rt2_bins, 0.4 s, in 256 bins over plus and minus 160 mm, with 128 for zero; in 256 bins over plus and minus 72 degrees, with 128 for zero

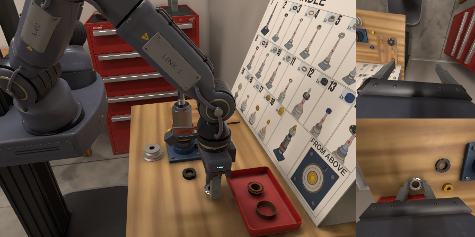R 453 -401 28, 0 0 -100, 1 100 0, 36. L 452 184 342, 0 0 -100, 0 100 0, 110. Base. Camera 337 -831 481, 9 85 -52, 99 -14 -5

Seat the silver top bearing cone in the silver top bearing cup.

0 126 137 183 128 128 128 194 128 128 128 128 128 128 0 128 128 128
